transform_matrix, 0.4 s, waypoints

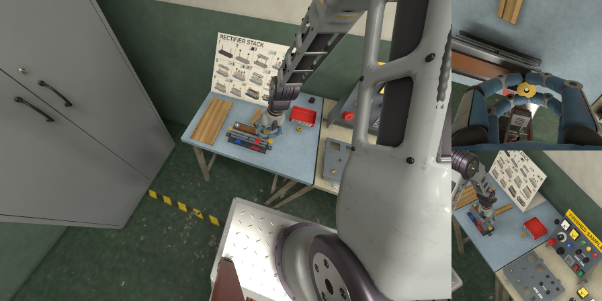R 635 163 913, 0 0 -100, 31 -95 0, 3, tips 18 -13 131, 18 6 130, -18 12 132, -18 -5 130. Camera 187 210 1502, 46 15 -88, 31 -95 0
matrix: 0.949 0.314 0.002 0.635 0.314 -0.949 0.002 0.163 0.002 -0.001 -1.000 0.913; gripper: 0.003; thumb: 0.018 -0.013 0.131; index: 0.018 0.006 0.130; middle: -0.018 0.012 0.132; ring: -0.018 -0.005 0.130

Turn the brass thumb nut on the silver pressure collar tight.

matrix: 0.950 0.312 0.002 0.635 0.312 -0.950 0.002 0.163 0.003 -0.001 -1.000 0.917; gripper: 0.044; thumb: 0.018 -0.028 0.132; index: 0.018 0.030 0.130; middle: -0.018 0.026 0.131; ring: -0.018 -0.030 0.130
